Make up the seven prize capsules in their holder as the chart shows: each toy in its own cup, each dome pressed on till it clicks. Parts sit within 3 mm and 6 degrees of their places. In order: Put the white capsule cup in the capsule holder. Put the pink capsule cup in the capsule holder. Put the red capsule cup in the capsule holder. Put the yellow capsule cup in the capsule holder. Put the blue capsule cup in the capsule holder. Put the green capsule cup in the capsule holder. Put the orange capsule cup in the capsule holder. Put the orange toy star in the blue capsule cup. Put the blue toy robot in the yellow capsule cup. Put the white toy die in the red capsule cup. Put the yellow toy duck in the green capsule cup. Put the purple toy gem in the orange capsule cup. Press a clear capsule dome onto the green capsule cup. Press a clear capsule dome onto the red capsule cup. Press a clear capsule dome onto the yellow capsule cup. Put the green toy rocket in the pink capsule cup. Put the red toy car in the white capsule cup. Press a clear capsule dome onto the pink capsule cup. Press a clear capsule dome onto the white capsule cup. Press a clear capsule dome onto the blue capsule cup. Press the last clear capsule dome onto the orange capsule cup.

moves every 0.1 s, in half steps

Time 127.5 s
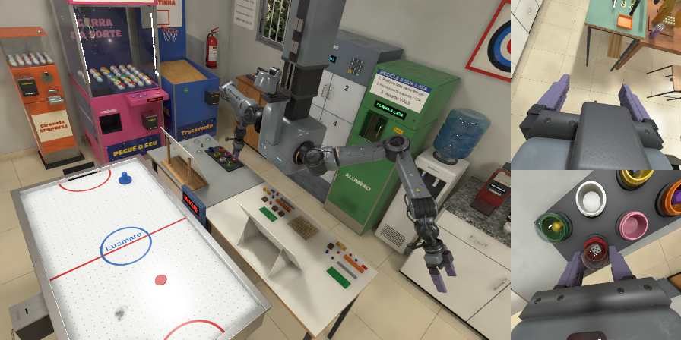C537 R501818712490599496468500595048e479681698 L706720404548571448427500432094e668646510

hold
hold
R498508500
R498518498
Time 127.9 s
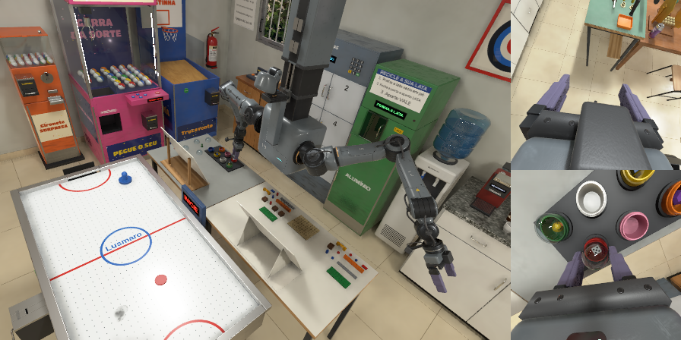C537 R501819712490599496468500595048e479682698 L706720404548571448427500432094e668646510

R500520498
R500518500
R500516498
hold
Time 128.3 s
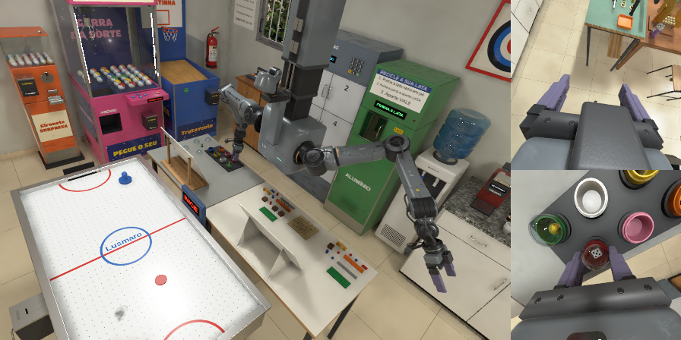C537 R500822712490599496468500595048e479685698 L706720404548571448427500432094e668646510

hold
hold
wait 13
R502498498
R502490498
